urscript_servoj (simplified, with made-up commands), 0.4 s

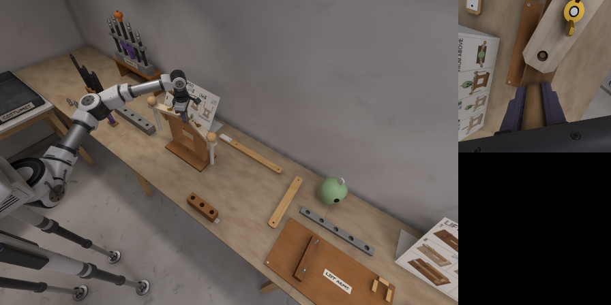R joints -28 103 87 65 79 98 22, 867 -58 297, 0 0 -100, -87 -50 0, 21. Torso joints 674. Base. Camera 338 -689 1050, 51 33 -79, 59 -81 5
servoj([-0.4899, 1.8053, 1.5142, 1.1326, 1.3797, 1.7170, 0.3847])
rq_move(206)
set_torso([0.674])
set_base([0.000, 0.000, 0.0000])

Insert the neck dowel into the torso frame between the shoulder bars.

servoj([-0.4834, 1.8093, 1.5148, 1.1207, 1.3763, 1.7263, 0.3896])
rq_move(181)
set_base([0.000, 0.000, 0.0001])
